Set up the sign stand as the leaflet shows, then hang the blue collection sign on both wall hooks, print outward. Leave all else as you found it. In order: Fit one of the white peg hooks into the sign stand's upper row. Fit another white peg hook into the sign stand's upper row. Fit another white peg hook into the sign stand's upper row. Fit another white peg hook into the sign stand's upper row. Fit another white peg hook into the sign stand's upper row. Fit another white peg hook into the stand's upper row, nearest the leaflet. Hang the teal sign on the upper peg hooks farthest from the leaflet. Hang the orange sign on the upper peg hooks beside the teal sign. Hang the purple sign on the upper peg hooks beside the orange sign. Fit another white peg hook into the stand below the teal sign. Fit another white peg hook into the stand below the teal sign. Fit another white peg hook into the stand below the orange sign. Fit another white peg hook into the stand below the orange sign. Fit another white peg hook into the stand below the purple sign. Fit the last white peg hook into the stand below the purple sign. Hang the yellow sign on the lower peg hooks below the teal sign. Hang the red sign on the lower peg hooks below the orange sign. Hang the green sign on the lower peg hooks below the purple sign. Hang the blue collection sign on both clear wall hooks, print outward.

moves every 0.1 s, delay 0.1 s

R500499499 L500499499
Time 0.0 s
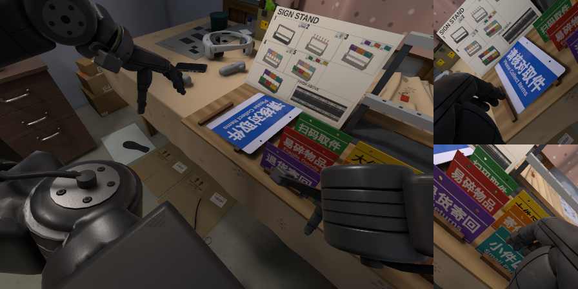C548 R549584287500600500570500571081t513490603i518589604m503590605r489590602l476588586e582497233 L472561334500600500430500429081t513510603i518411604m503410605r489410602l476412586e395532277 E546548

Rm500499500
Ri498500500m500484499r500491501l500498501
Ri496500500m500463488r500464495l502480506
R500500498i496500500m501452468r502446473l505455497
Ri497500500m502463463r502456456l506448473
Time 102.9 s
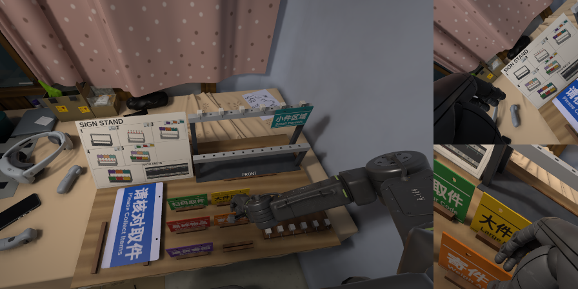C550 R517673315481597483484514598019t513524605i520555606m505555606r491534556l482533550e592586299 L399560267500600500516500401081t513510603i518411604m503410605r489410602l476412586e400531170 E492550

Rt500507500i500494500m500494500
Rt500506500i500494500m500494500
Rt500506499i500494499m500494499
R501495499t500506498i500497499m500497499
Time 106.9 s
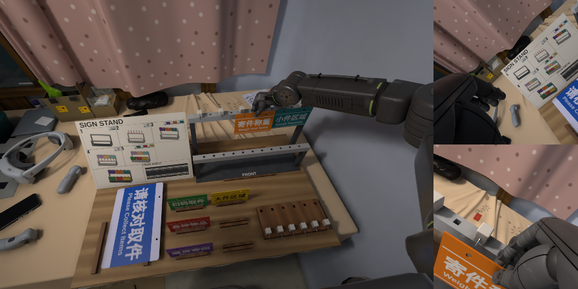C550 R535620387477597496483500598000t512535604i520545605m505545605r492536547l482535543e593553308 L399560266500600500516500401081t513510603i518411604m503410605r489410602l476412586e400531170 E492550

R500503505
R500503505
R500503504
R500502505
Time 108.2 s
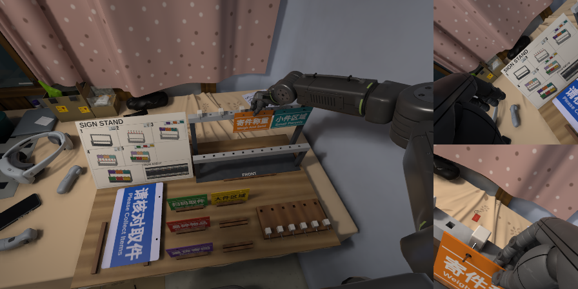C550 R534622390477597496483500599000t512534605i520546605m505545605r492536547l482535543e589555310 L399560266500600500516500401081t513510603i518411604m503410605r489410602l476412586e400531170 E492550

Rt500498500i500503500m500503500
Rt500494499i500506500m500507500r500499501l500500501
Rt500492499i500506500m500510500r500498503
Rt500494500m500512501r500498505l500499503
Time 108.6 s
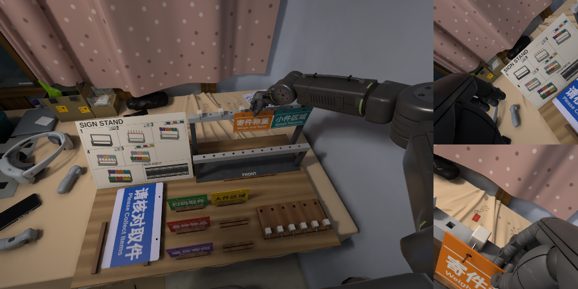C550 R534622390477597496483500599004t512531605i520549605m505546604r492536547l482535543e589555310 L399560266500600500516500401081t513510603i518411604m503410605r489410602l476412586e400531170 E492550

Ri500505500m500512502l501497504
R500499500m501510502l501498505
R500492500i500501500m501508503r500500502
R501484498i500499500m501508503
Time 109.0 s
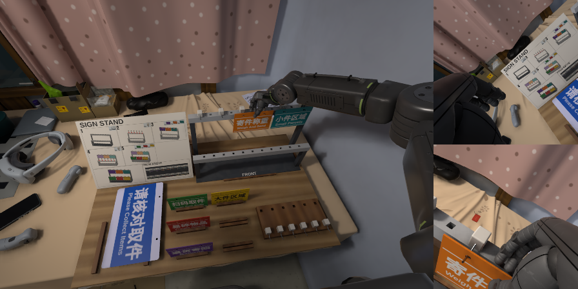C550 R534622390477597496483500599016t512525605i520554605m505554603r492534552l482532547e589555311 L399560267500600500516500401081t513510603i518411604m503410605r489410602l476412586e400531171 E492550

R502478490m500501501r500500502l500500501
R504476478t500498500i500501500m500497500l500500501e518482489
R503485460m500495499r500500502
R499496446
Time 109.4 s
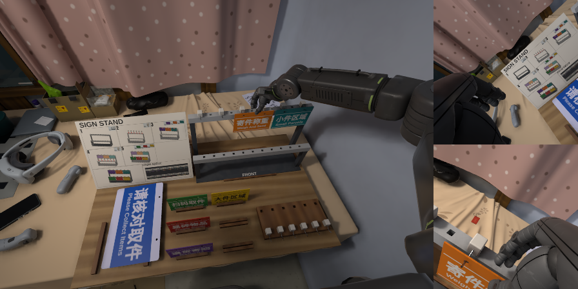C550 R535617388477597496483500599019t512525605i520554605m506560606r492534554l482532549e593551308 L399560266500600500516500401081t513510603i518411604m503410605r489410602l476412586e400531169 E492550

R489509440498500501500
R478519441497500501500
R470524444496500502500
R466527446496500502500
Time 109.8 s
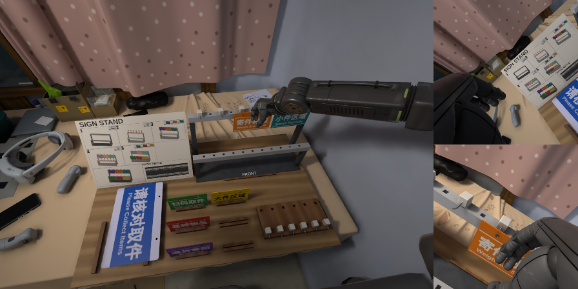C550 R532616369477597496483500599020t512523605i520555605m506556605r492534555l482532550e602550303 L399559266500600500516500401081t513510603i518411604m503410605r489410602l476412586e400531170 E492550

R465527447496500502500e495515504
R465526446497500502500
R465526446497500502500
R466526447497500502500
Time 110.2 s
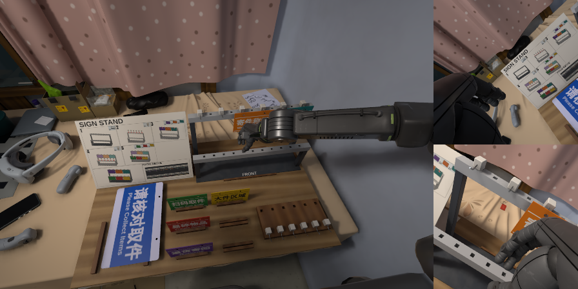C550 R522625352475597492484504599020t512523605i520555605m506556605r492534555l482532550e601555303 L399560267500600500516500401081t513510603i518411604m503410605r489410602l476412586e400531170 E492550

R466526447497500502500
R466526447497500502500e478527510
R465526447497500503500
R466526447497500502500
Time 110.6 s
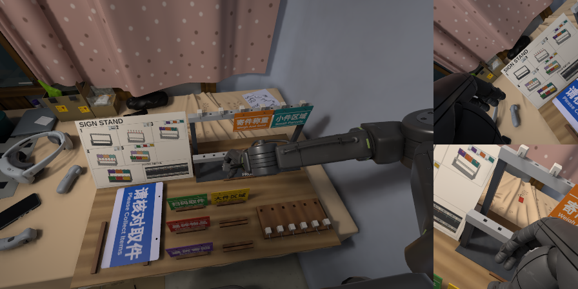C550 R508635331473596489484507598020t512523605i520555605m506556605r492534555l482532550e595565306 L399559267500600500516500401081t513510603i518411604m503410605r489410602l476412586e400531170 E492550

R466526446497500502500
R466526447497500502500e465537504
R466526446497500502500e462538501
R467526448497500502500e460537498
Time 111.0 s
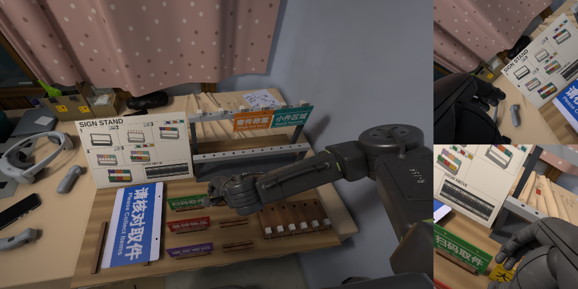C550 R496645312471595485484510598020t512523605i520555605m506556605r492534555l482532550e584578308 L399560266500600500516500401081t513510603i518411604m503410605r489410602l476412586e400531170 E492550

R468525450497500502500e462538493
R471525454497500502500e464536490
R477527463e471532488
R484529472e477526487
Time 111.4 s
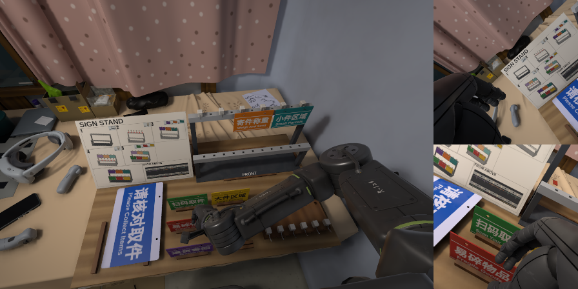C550 R485654294469593482484513598020t512523605i520555605m506556605r492534555l482532550e570591306 L399560267500600500516500401081t513510603i518411604m503410605r489410602l476412586e400531170 E492550

R492528483500500501500e486519489
R497525491
R500516497
hold
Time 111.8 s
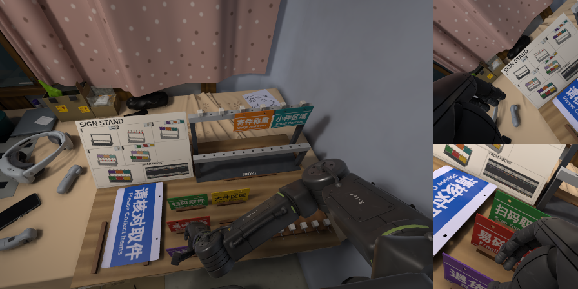C550 R480664287468593482484514598020t512523605i520555605m506556605r492534555l482532550e564599302 L399560267500600500516500401081t513510603i518411604m503410605r489410602l476412586e400531171 E492550

hold
hold
R501506499
R501513500
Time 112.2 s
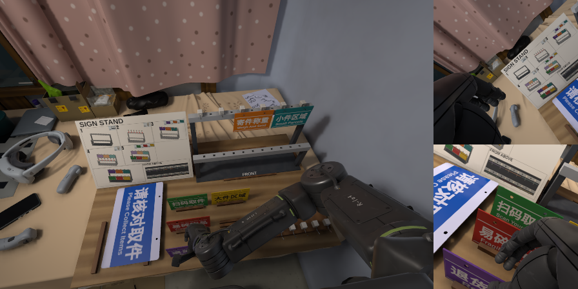C550 R480666287468593481484514598020t512523605i520555605m506556605r492534555l482532550e564599302 L399560267500600500516500401081t513510603i518411604m503410605r489410602l476412586e400531170 E492550

R501518500
R501517500
R501512500
hold
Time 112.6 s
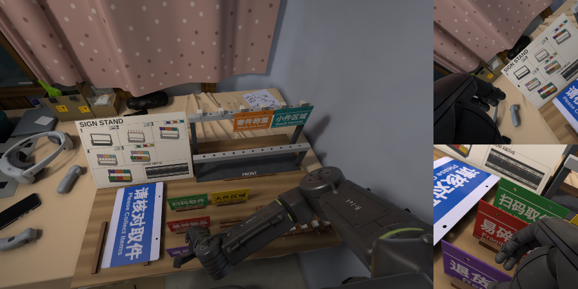C550 R480672287468593481484514598020t512523605i520555605m506556605r492534555l482532550e564602300 L399560267500600500516500401081t513510603i518411604m503410605r489410602l476412586e400531171 E492550

hold
Rt501503500i500498500m500497500
Rt501506500i500496500m500495500
Ri500496500
Rt500505500i500495500m500495500
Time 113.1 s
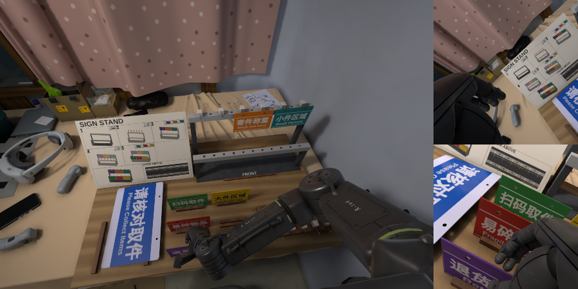C550 R480673287468593481484514598017t512524605i520555605m506555605r492534555l482532550e563602299 L399560267500600500516500401081t513510603i518411604m503410605r489410602l476412586e400531171 E492550

Rt500505500i500495500m500495500
Rt500505500i500495500m500495500
Rt500505500i500495500m500495500
Rt500505500i500495500m500495500
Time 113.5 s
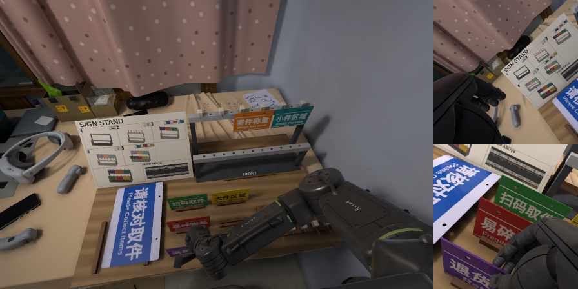C550 R480673287468593481484514598003t513532605i520548605m506548605r492534555l482532550e563602299 L399560267500600500516500401081t513510603i518411604m503410605r489410602l476412586e400531171 E492550

R501498499i500496500m500497500
R501493499t500507497i499498498m499498498e499495504
R501486499t501513495i499496498m499496497r500500498l500501498e500493506
R501479500t502516493i498495497m499494496l501500498e501490508
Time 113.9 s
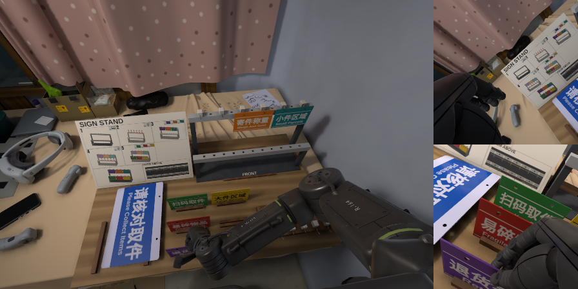C550 R480672287468593481484514598000t513533605i520545606m506545606r492534555l482532550e563602300 L399560267500600500516500401081t513510603i518411604m503410605r489410602l476412586e400531171 E492550

R501474502499500500500i499494497m499493496r500500497e503489509
R500467509496500500500i498492497m499492496l501500498e505481514
R499461516492500499500r500500498e506474518
R500456527490500499500r500500498l500500498e509465521
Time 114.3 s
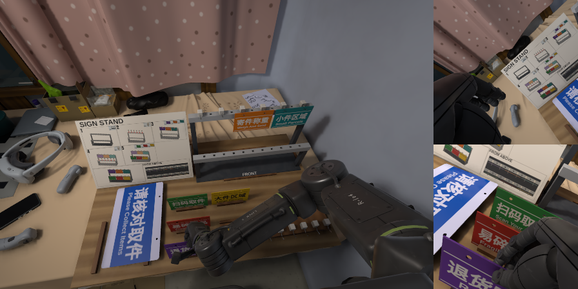C550 R480665288468593481484515598000t513536604i520546605m505546605r492534553l483533548e564598303 L399560267500600500516500401081t513510603i518411604m503410605r489410602l476412586e400531171 E492550

R503454536491500499500e513460521
R509458546496500500500m500493497r500500498l500500498e519460517
R514465553502500500500e522464512
R517470557506500501500t501514495r500500498e523469507
